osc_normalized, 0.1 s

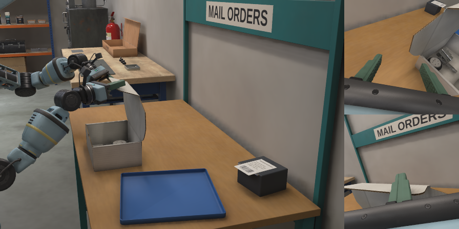R 655 -94 1105, 89 43 13, 43 -90 5, 0. L 648 247 1006, 69 -49 -53, -63 -77 -11, 80. Base. Camera 531 -1481 1421, 21 93 -30, 98 -22 -1

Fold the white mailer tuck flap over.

[-0.017, 0.000, -0.068, 0.000, -0.046, -0.001, 0.99, 0.000, 0.000, 0.000, 0.000, 0.000, 0.000, -0.45, 0.000, 0.000, 0.000]
